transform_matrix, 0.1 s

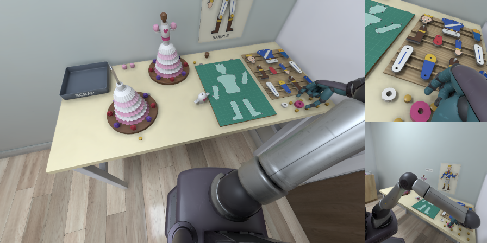R 442 -359 36, -8 39 -92, 98 20 -1, 31, tips 15 15 124, 15 79 126, 6 43 74, -10 40 66, -22 39 60. Base. Camera 9 154 547, 52 2 -86, 3 -100 0
matrix: -0.183 0.979 -0.085 0.442 0.900 0.202 0.385 -0.359 0.395 -0.005 -0.919 0.036; gripper: 0.031; thumb: 0.015 0.015 0.124; index: 0.015 0.079 0.126; middle: 0.006 0.043 0.074; ring: -0.010 0.040 0.066; little: -0.022 0.039 0.060
base: 0.000 0.000 0.000

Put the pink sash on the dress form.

matrix: -0.184 0.979 -0.084 0.442 0.900 0.202 0.385 -0.360 0.394 -0.005 -0.919 0.018; gripper: 0.024; thumb: 0.015 0.020 0.124; index: 0.015 0.074 0.126; middle: 0.006 0.044 0.073; little: -0.021 0.039 0.060
